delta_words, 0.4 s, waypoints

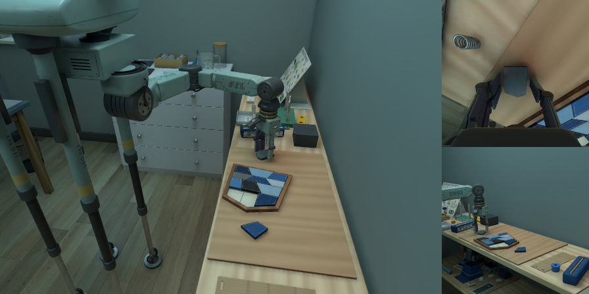R 170 575 908, 1 100 0, 47 0 -88, 57. Base. Camera 608, 0 53 85, 100 0 0

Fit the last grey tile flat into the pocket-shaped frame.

R right 0 close 18 B500500500
